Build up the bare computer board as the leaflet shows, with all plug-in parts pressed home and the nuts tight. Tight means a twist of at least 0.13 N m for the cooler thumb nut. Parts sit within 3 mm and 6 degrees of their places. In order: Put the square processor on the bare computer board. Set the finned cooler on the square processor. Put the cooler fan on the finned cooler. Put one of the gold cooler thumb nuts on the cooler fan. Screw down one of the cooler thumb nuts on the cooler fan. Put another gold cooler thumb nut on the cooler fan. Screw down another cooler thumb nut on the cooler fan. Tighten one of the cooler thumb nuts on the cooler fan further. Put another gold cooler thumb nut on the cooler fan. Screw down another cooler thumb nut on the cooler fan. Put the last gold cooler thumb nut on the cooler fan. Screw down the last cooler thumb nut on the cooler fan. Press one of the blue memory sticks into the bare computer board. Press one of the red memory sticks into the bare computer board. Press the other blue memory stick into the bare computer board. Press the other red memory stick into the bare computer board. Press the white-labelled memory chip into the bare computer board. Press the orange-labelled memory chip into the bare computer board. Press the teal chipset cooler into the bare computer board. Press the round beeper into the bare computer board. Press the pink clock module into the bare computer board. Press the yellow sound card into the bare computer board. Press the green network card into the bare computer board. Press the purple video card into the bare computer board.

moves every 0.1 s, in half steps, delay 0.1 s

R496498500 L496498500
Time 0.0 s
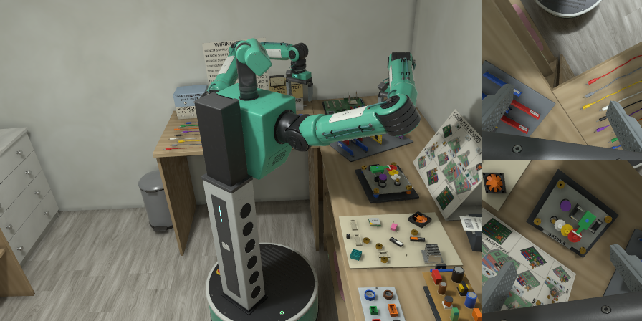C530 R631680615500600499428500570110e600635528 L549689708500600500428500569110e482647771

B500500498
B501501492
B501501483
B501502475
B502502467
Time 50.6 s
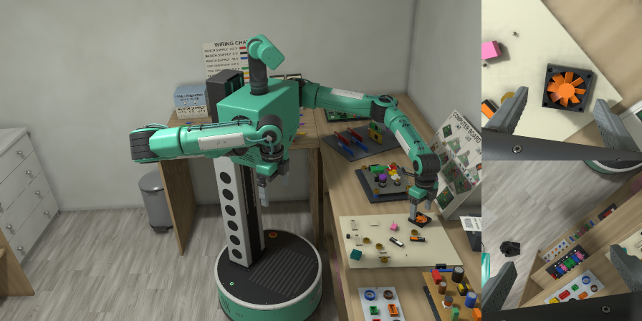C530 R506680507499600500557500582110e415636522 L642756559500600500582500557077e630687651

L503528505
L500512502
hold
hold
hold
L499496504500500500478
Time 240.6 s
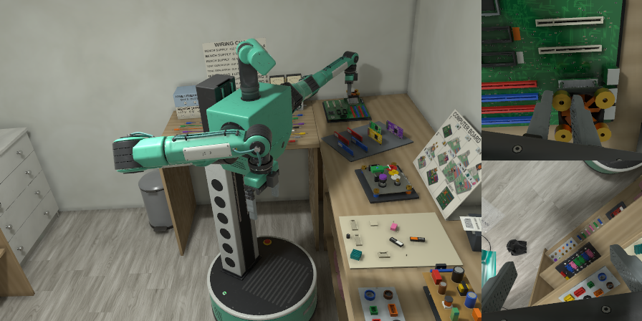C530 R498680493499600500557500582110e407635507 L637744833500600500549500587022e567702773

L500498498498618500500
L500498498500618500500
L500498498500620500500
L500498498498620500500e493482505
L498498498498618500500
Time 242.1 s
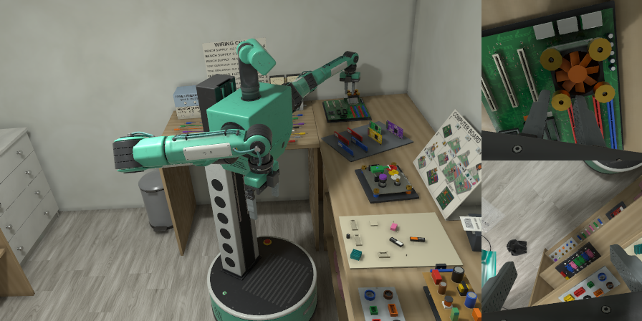C530 R498680493499600500557500582110e407635507 L637744833500600499598499478030e566699774

L498496498500380500500
L496498499500382500500e501508496
L496498499500382500500
L496498501500380500500
L498496500500380500500
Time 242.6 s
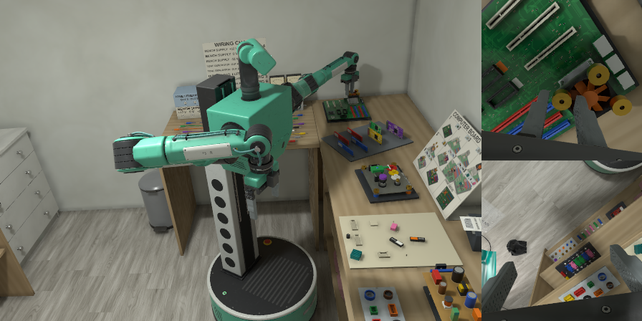C530 R498680493499600500557500582110e407635507 L637744833500600499571500570030e567701773

L498496500500382500500
L498498498500382500500
L498498500500382500500e505506495
L498496500500382500500
L498496500500380500500
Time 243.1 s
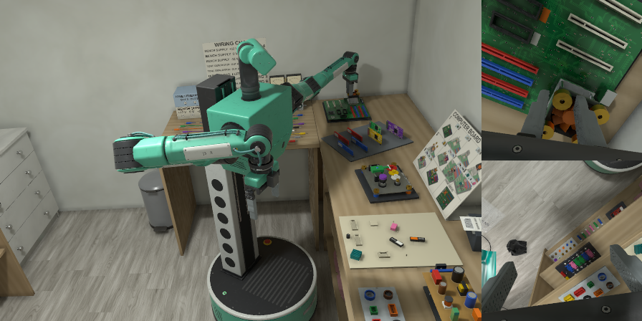C530 R498680493499600500557500582110e407635507 L637744833500600499458501591030e569704771

L498498500500380500500
L498498500500382500500
L498498500500382500500
L496498499500382500500
L496498499500382500500e507508493
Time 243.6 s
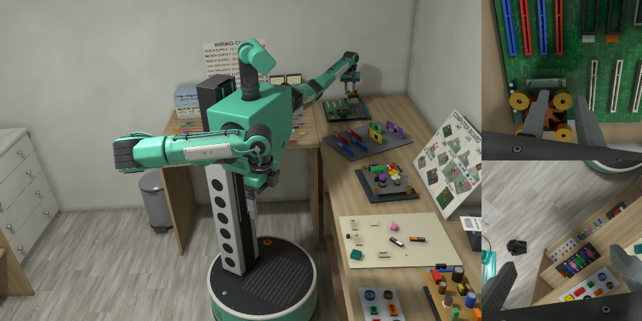C530 R498680493499600500557500582110e407635507 L637744833500600499401500514030e572707769

L498496500500380500500
L498496500502380500500
L498498498502382500500
L498498498500382500500
L498498500500382500500
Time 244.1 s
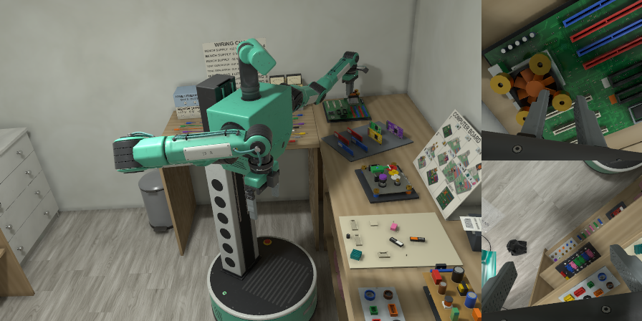C530 R498680493499600500557500582110e407635507 L637744833500600499453499412030e577710766

L498496500500382500500e512504492
L496498499500380500500
L496496501500388500500
L498498500500430500500
hold
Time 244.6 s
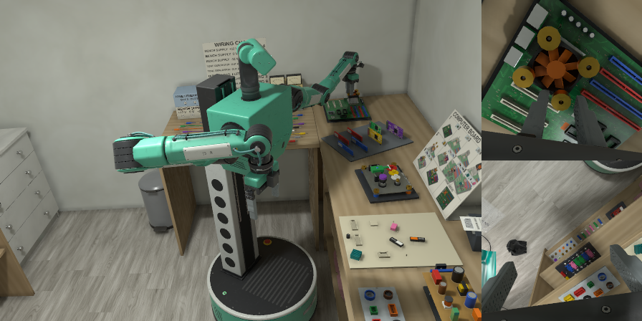C530 R498680493499600500557500582110e407635507 L637744833501600498546498411030e580711763

hold
hold
hold
L496498499500550500489
L496498499500598500500
L498496500500616498500
